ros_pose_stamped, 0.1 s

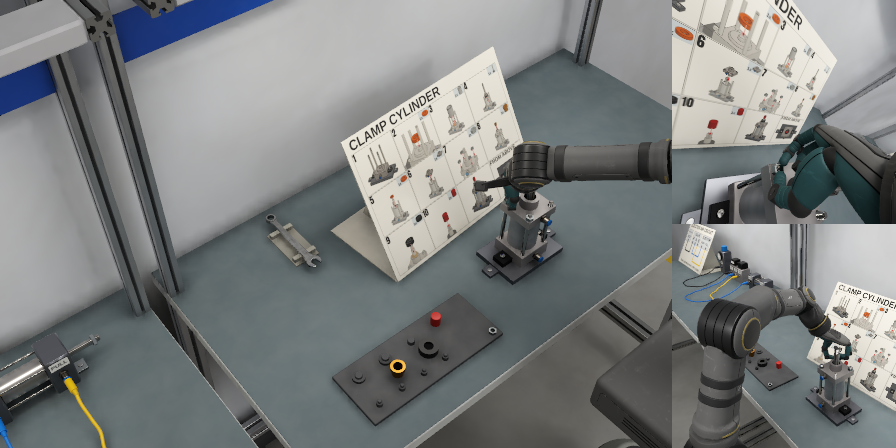R 485 105 140, 0 0 -100, 71 -71 0, 3, tips 13 27 90, 17 48 92, 6 37 61. Base. Camera -191 990 1220, 56 -40 -72, -61 -79 -3
pose: {position: {x: 0.4845, y: 0.1053, z: 0.1398}, orientation: {x: -0.924, y: -0.382, z: 0.001, w: 0.002}}
gripper: {position: 0.0026}
thumb: {thumb_x: 0.0128, thumb_y: 0.0271, thumb_z: 0.0903}
index: {index_x: 0.0166, index_y: 0.0478, index_z: 0.0922}
middle: {middle_x: 0.0056, middle_y: 0.0368, middle_z: 0.0611}
base: {forward: 0.0000, left: 0.0000, turn_left: 0.000}

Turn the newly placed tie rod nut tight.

pose: {position: {x: 0.4849, y: 0.1055, z: 0.1391}, orientation: {x: -0.924, y: -0.383, z: 0.000, w: 0.002}}
gripper: {position: 0.0000}
thumb: {thumb_x: 0.0162, thumb_y: 0.0296, thumb_z: 0.0893}
index: {index_x: 0.0159, index_y: 0.0460, index_z: 0.0907}
middle: {middle_x: 0.0056, middle_y: 0.0368, middle_z: 0.0612}
base: {forward: -0.0001, left: -0.0001, turn_left: 0.000}
